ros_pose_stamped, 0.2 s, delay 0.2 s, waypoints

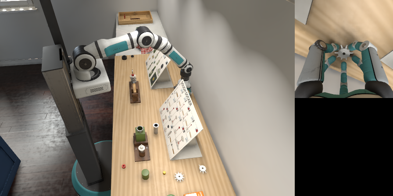R 714 -10 25, 0 0 -100, 54 84 0, 50, tips 0 -33 146, 31 -10 146, 19 26 146, -19 27 146, -31 -10 146. Base. Camera 72 -1038 1059, 24 70 -67, 94 -34 -2
pose: {position: {x: 0.7142, y: -0.0096, z: 0.0250}, orientation: {x: -0.279, y: -0.960, z: -0.001, w: 0.002}}
gripper: {position: 0.0497}
thumb: {thumb_x: 0.0000, thumb_y: -0.0333, thumb_z: 0.1460}
index: {index_x: 0.0311, index_y: -0.0101, index_z: 0.1458}
middle: {middle_x: 0.0190, middle_y: 0.0261, middle_z: 0.1459}
ring: {ring_x: -0.0195, ring_y: 0.0265, ring_z: 0.1456}
little: {little_x: -0.0310, little_y: -0.0101, little_z: 0.1458}
base: {forward: 0.0000, left: 0.0000, turn_left: 0.000}

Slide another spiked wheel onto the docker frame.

pose: {position: {x: 0.7142, y: -0.0093, z: 0.0162}, orientation: {x: -0.279, y: -0.960, z: -0.001, w: 0.001}}
gripper: {position: 0.0404}
thumb: {thumb_x: 0.0000, thumb_y: -0.0299, thumb_z: 0.1460}
index: {index_x: 0.0279, index_y: -0.0088, index_z: 0.1449}
middle: {middle_x: 0.0170, middle_y: 0.0232, middle_z: 0.1449}
ring: {ring_x: -0.0175, ring_y: 0.0241, ring_z: 0.1447}
little: {little_x: -0.0278, little_y: -0.0089, little_z: 0.1448}
base: {forward: 0.0003, left: -0.0003, turn_left: 0.000}
